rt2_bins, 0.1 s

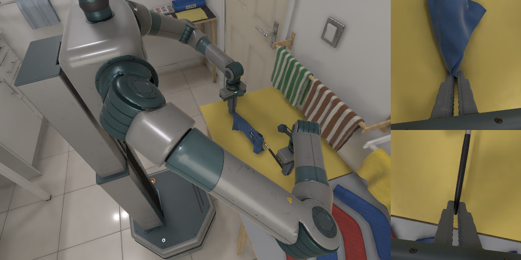R 544 -264 814, 0 0 -100, 100 6 0, 9. L 494 174 773, 0 0 -100, -99 -15 0, 8. Base. Camera 132 -585 1641, 12 63 -77, 95 -30 -9

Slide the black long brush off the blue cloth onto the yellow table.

0 128 128 128 128 128 128 242 128 128 128 128 128 128 239 128 128 128
